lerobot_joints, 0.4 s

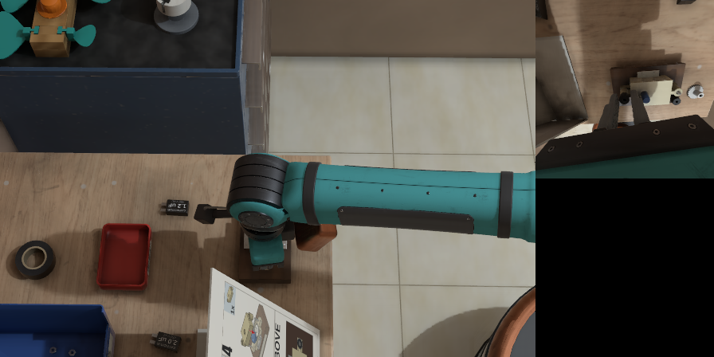R joints 11 8 92 0 80 163, 730 -134 65, 0 0 -100, 10 -100 0, 22. Camera 719 407 1363, 0 -46 -89, -100 3 -2
{"j1.pos": 11.3, "j2.pos": 8.3, "j3.pos": 91.6, "j4.pos": -0.1, "j5.pos": 79.8, "j6.pos": 163.1, "grip.pos": 20}

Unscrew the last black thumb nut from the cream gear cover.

{"j1.pos": 11.3, "j2.pos": 8.3, "j3.pos": 91.6, "j4.pos": -0.1, "j5.pos": 79.9, "j6.pos": 157.1, "grip.pos": 10}
